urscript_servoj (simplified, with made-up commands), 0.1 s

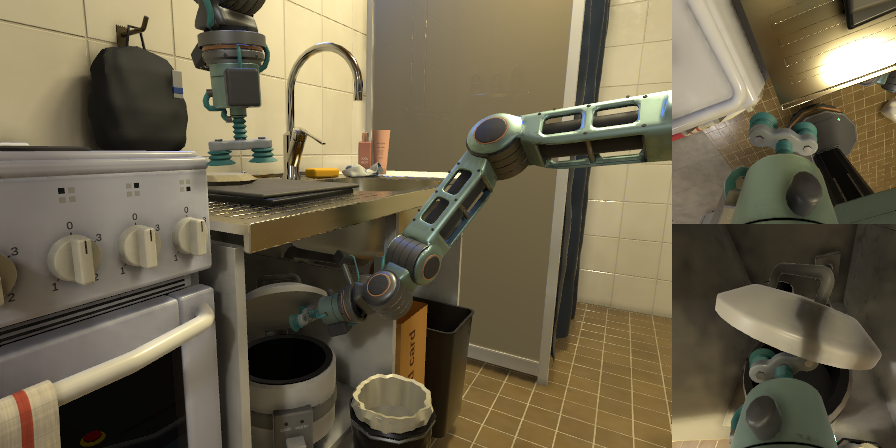R joints 89 10 38 79 -5 49 132, 721 -73 244, 91 18 -37, 20 -98 1, 40. L joints 143 10 28 87 34 -54 135, 594 173 547, 3 -9 -100, -56 -83 6, 40. Torso joints 396. Camera 237 505 562, 56 -81 -18, -82 -57 0
right: servoj([1.5473, 0.1776, 0.6631, 1.3743, -0.0854, 0.8618, 2.3106])
right: rq_move(0)
left: servoj([2.4913, 0.1674, 0.4880, 1.5118, 0.5875, -0.9378, 2.3507])
left: rq_move(0)
set_torso([0.396])

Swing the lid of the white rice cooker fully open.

right: servoj([1.5261, 0.1634, 0.6169, 1.2989, -0.1928, 0.9439, 2.2976])
left: servoj([2.4911, 0.1665, 0.4880, 1.5106, 0.5878, -0.9385, 2.3507])
